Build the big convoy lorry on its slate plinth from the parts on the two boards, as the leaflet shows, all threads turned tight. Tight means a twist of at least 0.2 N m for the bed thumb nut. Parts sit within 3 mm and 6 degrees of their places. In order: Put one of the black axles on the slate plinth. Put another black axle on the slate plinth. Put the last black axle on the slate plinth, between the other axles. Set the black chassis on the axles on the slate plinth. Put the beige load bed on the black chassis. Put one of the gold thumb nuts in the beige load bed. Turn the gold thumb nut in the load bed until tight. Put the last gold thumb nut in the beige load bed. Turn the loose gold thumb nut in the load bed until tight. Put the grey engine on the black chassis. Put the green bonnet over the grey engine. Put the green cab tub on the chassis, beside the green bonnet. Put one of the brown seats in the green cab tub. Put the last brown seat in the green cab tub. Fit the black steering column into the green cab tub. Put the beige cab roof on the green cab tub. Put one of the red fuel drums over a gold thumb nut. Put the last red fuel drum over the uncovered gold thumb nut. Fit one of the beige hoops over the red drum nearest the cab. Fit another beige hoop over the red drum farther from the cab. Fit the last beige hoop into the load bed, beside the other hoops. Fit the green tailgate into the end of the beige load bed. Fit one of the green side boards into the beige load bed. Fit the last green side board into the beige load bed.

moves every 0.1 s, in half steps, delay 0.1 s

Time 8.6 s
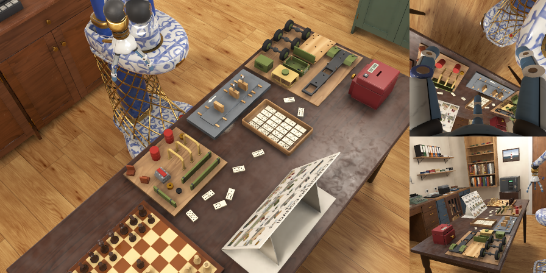C553 R409776541501600500564500577142t500418647i571541647m429541647e410683617

hold
B501503500
B503510500
B506520500
B509531500
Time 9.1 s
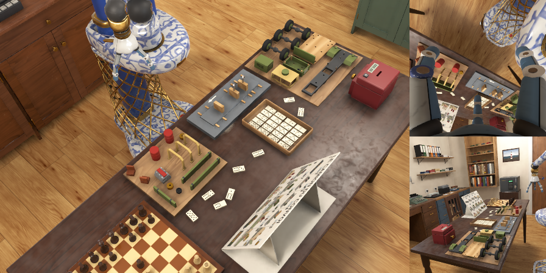C553 R413776543501600500564500577142t500418647i571541647m429541647e414683619

B512540500
B515548500
B517555501
B518560501
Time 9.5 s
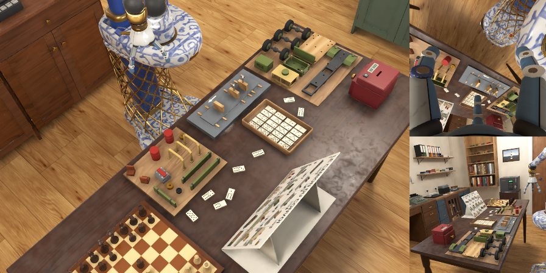C553 R430776554501600500564500577142t500418647i571541647m429541647e431683630

B519563500
B520565500
B520565500
B519562500
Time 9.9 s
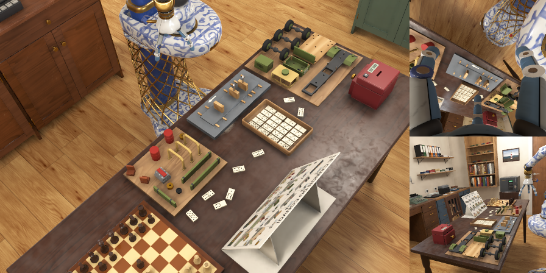C553 R454776570501600500564500577142t500418647i571541647m429541647e454683645

B517557501
B515551501
B513544500
B511536500
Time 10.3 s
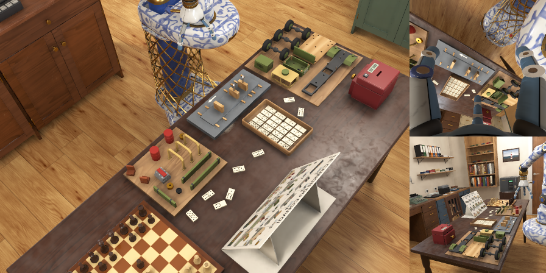C553 R473776582500600500564500577142t500418647i571541647m429541647e473683658

B508526500
B505515500
hold
hold
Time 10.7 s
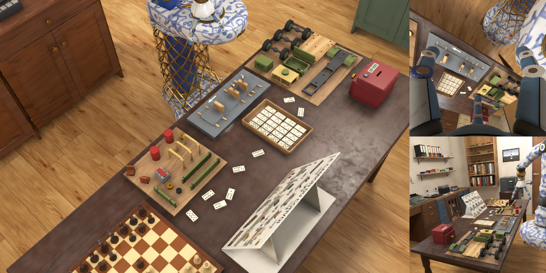C553 R479776586500600500564500577142t500418647i571541647m429541647e480683662

hold
hold
hold
hold
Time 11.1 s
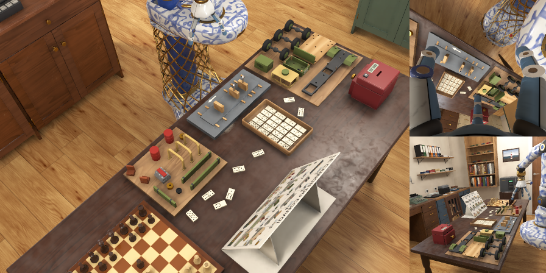C553 R479776586501600500564500577142t500418647i571541647m429541647e480683662

R518506504500514500500t500504500i496498500m504498500
R538514510500528500500t500510500i492495500m508495500
R549518513500536500500t500512500i490494500m510494500
R552520516500538500500t500510500i491495500m509495500
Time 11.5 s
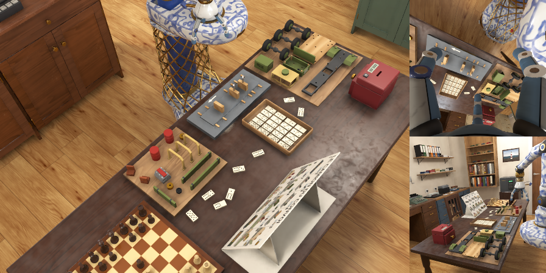C553 R484778587500600500573500568133t500425647i565537647m435537647e480683662

R554520514500538500500t500507500i491495500m509495500
R554520514500538500500t500505500i491495500m509495500
R552520513499540499500t500505500i491495500m509495500
R552520516499540499500t500506500i491495500m509495500
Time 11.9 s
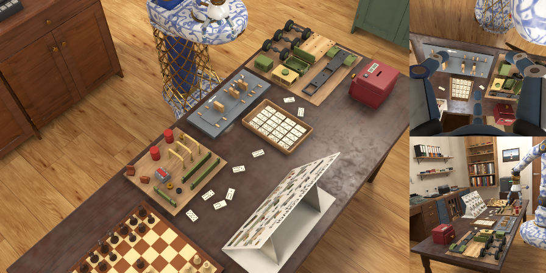C553 R497782591500600499591500541107t500436647i552530647m448530647e481683662

R552520516501538499500t500507500i491495500m509495500
R552520513501538499500t500508500i491494500m509494500
R552520513499538499500t500508500i490494500m510494500
R552520516499540499500t500508500i490494500m510494500
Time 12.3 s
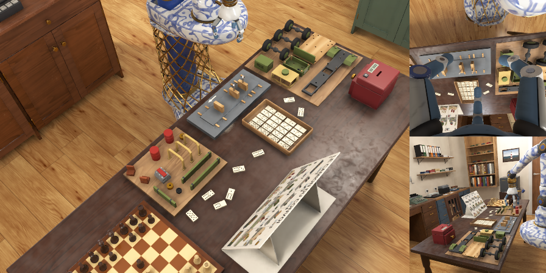C553 R508787594500600500599500514085t500445647i542524647m458524647e482683660

R551520517500540500500t500508500i490494500m510494500
R549520519501538499500t500508500i489494500m511494500
R547518521500538497500t500510500i489494500m511494500
R545518526499540499500t500512500i493496500m507496500
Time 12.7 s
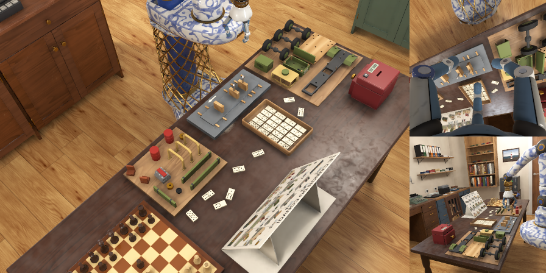C553 R519791598500600500599500486059t500455647i529517647m470517647e484684657

R544520527499540499500t500512499i495497499m505497499
R542520531500538497500t500513499i496498499m504498499
R538520535501538499500t500503499i494497498m506497498
R535520538501540499500t500509497i485491494m515491494
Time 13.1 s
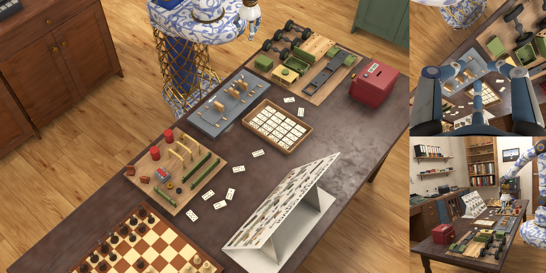C553 R526795604500600499592500461043t500469646i524514646m476514646e485684655

R534520540500540500500t500503500i500500501m500500501
R532520541499540499500t500505499i496498499m504498499
R530524541500538497500t500512497i490494495m510494495
R530526538501538499500t500500501i505503501m495503501
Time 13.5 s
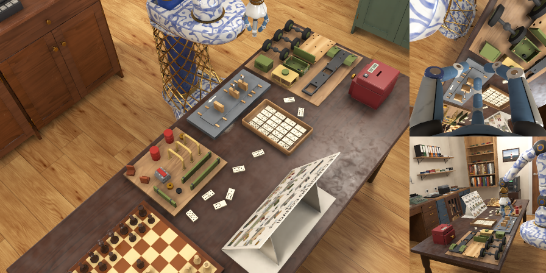C553 R534799612500600499577500436030t500473645i518511645m482510645e487684654

R527530538501538499500
R525534537501536499500
R525538534501530499500m495503502
R525542531500524500500
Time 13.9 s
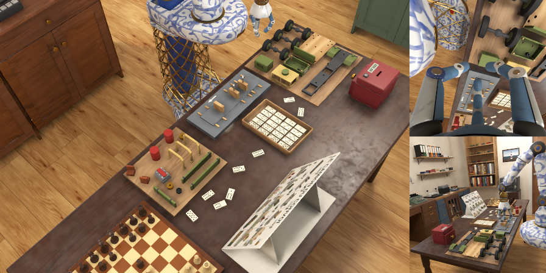C553 R540807621500600500556500417037t500473646i523513646m477513646e492685648

R521546530499520499500
R518548527500520497500
R517550526500520497500
R517550523501520499500
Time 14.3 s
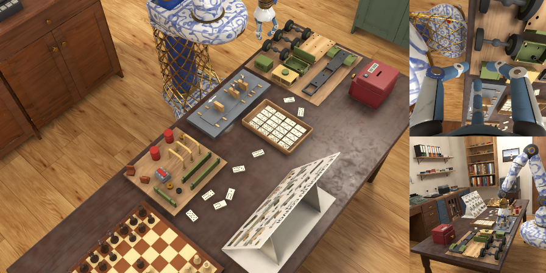C553 R544818627500600500542500409038t500473646i523514646m476514647e500688641

R514546523500518500500
R511540517500516500500e538518479
R506524511
hold
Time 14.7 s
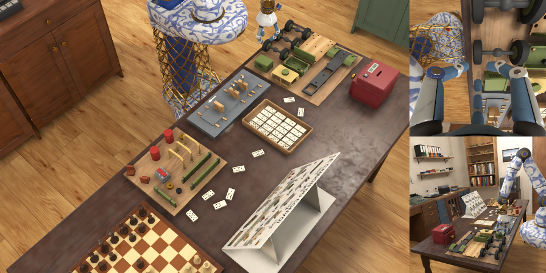C553 R546826630499600500532500405038t500473646i523514646m476514647e508692636

hold
hold
hold
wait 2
R500520500
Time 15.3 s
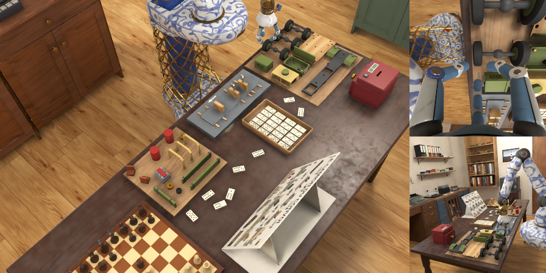C553 R546826631500600500532500405038t500473646i523514646m476514647e508692636

R500540500499500499500
R500546500
R499538501
R499522501
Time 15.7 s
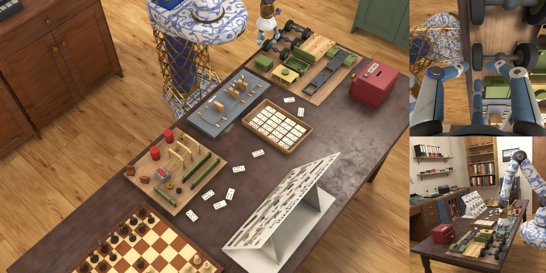C553 R546834631500600500532500405038t500473646i523514646m476514647e516696634

R500508500
hold
Rt500502500i499499500m502499500
Rt500505500i497498500m504497500
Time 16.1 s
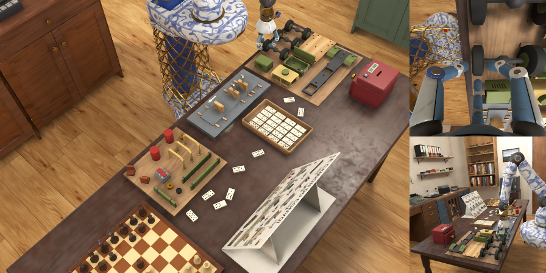C553 R546836631500600499532499405038t500473646i523514646m477514647e517697634

Rm504497500
Rt500504500i497498500m505497500
Rt500504500i497498500m505498500
Rt500504500i497498500m505498500
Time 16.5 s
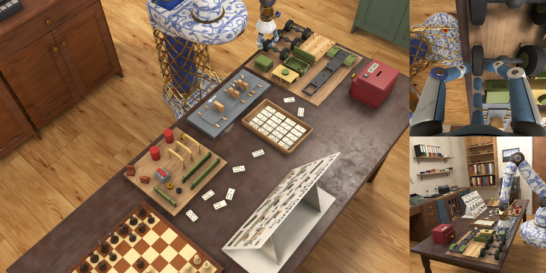C553 R546836631500600499532499405027t500479646i520511646m482510647e517697634

Rt500504500i497498500m505497500
Rt500502500i497498500m505497500
Rt500499500i496498501m505497500
Rt500501500i499500500m502499499
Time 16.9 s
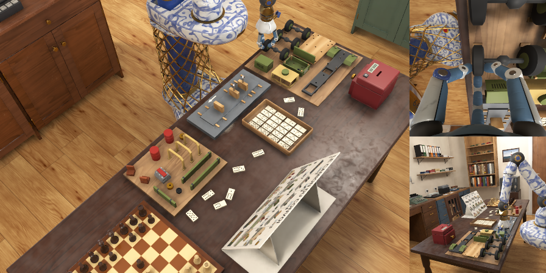C553 R546836631500600499532499405021t500481647i518510647m486508647e517697634

Rt500506498i495497497m506496496
Rt500510496i490494494m511494493
Rt500512495i487492493m513493493
Rm510494494
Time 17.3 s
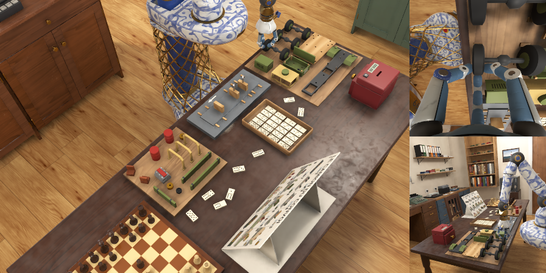C553 R546836631500600499532499405015t500483646i516510646m490506645e517697634

Rm509495495
hold
Ri489491493
R500494500
R500474500m508496496
R500448500t500506497i493493496m504499498
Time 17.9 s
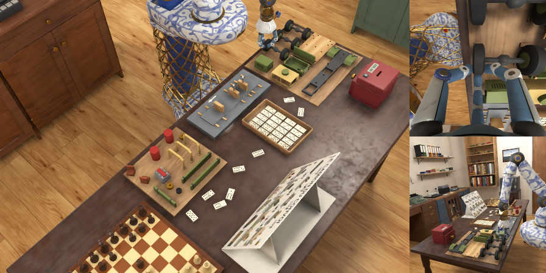C553 R546835631500600499533499405015t500483646i515510646m491506645e515696635

R499418499
R499398496t500507496i492492495m504498498
R487396484t500508496i490491494m505496497
R475408469t500509496i489490493m506495497
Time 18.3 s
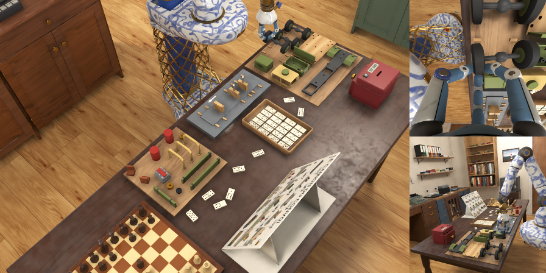C553 R546817630501600499533499405015t500483646i516510646m491507645e497687644

R454442442500500500500i488489493
R437478419499500499500
R428496408t500510496
R425498408499500499500m506496497
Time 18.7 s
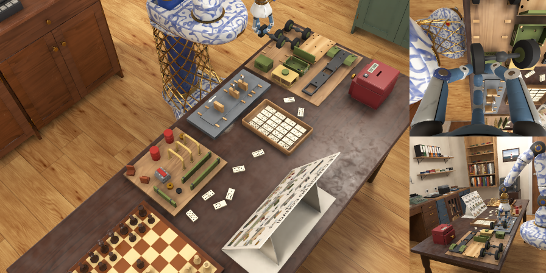C553 R536807617502600499533498406015t500483646i516510646m491506645e489685650

R424498406
R424498406496500499500
R424498406
R423500408496500499500
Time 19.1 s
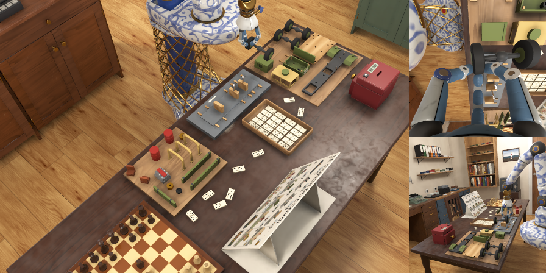C553 R520807597504600498533497406015t500484646i516510646m491506645e486685644

R424500406
R425498405t501510495i488489492m505497497
R424498406496500499500e475514446
R424500406e470518445
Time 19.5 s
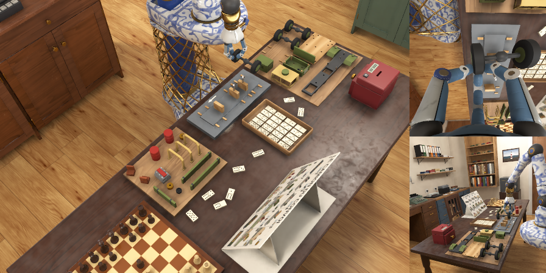C553 R505806578505600497533496406015t500484646i516510646m491506645e482688634

R424500406496500499500
R424502406
R424500406496500499500
R424504406
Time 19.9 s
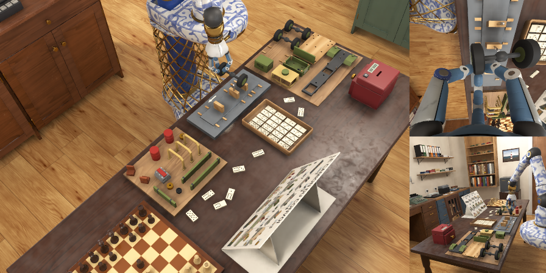C553 R489806558506600496533494406015t500484646i516510646m492506645e476693622

R428518411496500499500t501510495m504497498
R435538418
R448566436496500499500
R463588455
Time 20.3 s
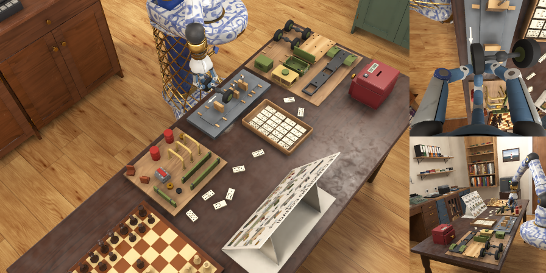C553 R475812540508600494533492406015t500484646i516510646m491506645e470703608

R479582473
R487560484
R494532494t501510495m503498498
hold
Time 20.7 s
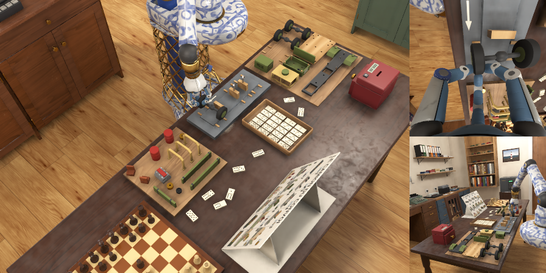C553 R470827535508599494533491406015t500484645i516510646m491506645e467711600

hold
hold
hold
hold
hold
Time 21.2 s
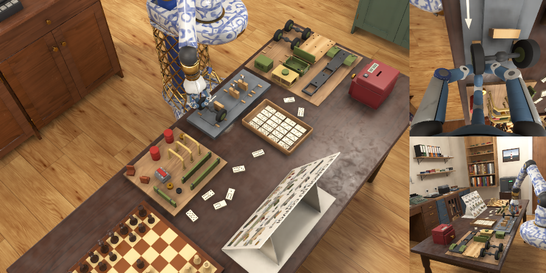C553 R470827535508599493533491406015t500484645i516510646m491507645e467711600

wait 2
R500500500499500499500
R500502500497502497500t501510495i488487491
R500504500496504496500
R500508500494506494500
R499508501494508494500
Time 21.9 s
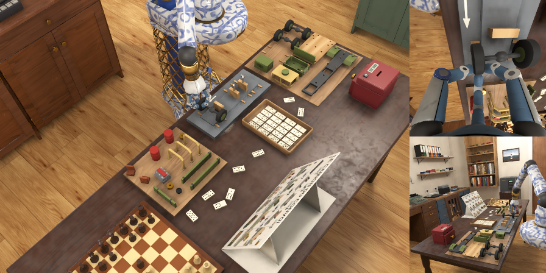C553 R471829535510599490530487406015t500484645i516510646m491507645e466711600

R499506501496506496500
R500504500497504497500
R500508500
R500508500
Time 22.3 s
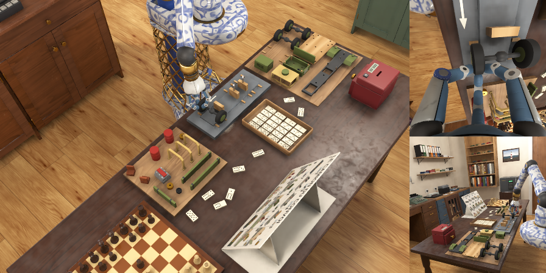C553 R470830535511599488527485405015t500484645i516510646m491507645e464711600

R501508501
R500506500
R499506501
R499506501
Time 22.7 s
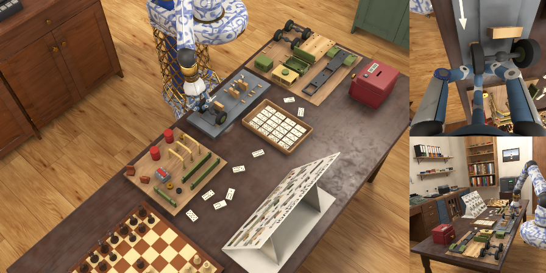C553 R470832535511599488527485405015t500484645i516510646m491507645e464712599

hold
R500498500
hold
hold
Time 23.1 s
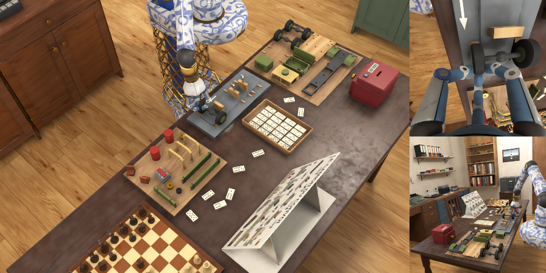C553 R470832535511599488527485405015t500484645i516510646m491507645e464712599

R501500501
hold
hold
Rt501509496i489490492m502497499
Rt500504498i495495497m501499499
